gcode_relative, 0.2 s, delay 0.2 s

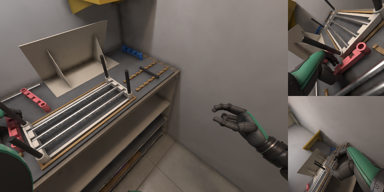R 411 -148 144, 8 100 0, 100 -8 0, 27, tips 15 26 124, 24 68 126, 6 68 126, -10 40 66, -21 40 59. L 240 613 56, 14 21 -97, -84 54 -1, 34, tips 15 -22 125, 23 -71 126, 7 -71 125, -10 -41 66, -21 -40 59. Base. Head 14 43. Camera 108 21 501, 66 18 -73, 25 -97 -2

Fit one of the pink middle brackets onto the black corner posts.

T2 G91 G1 X0.0 Y0.0 Z0.0 A0.0 B0.0 C0.0 S34.1
